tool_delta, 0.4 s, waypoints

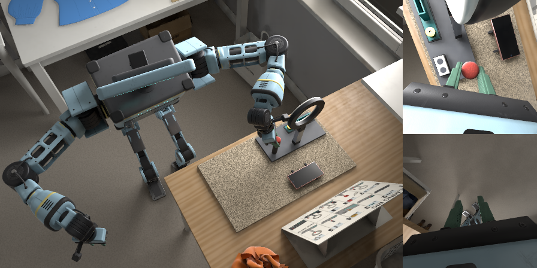R -470 1389 351, 0 100 0, -100 0 4, 34. L 249 1380 771, 43 90 -2, -4 0 -100, 33. Base. Camera 2267, -5 86 51, 100 5 0

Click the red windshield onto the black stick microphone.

R500500500 L496500509500500500467 B500500500
